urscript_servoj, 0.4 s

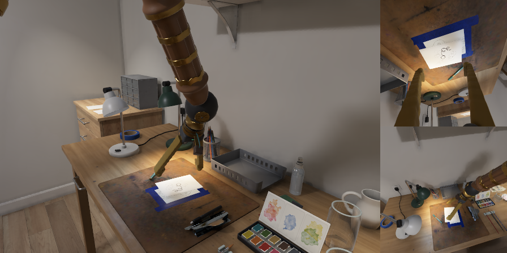R joints -18 28 119 59 31 -107, 727 383 819, 9 50 -86, -96 26 5, 140. Camera 263 -290 1254, 58 75 -31, 80 -61 1
servoj([-0.3205, 0.4933, 2.0730, 1.0330, 0.5398, -1.8686])
rq_move(0)

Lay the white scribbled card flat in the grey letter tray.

servoj([-0.3269, 0.4925, 2.0726, 0.9799, 0.5367, -1.9195])
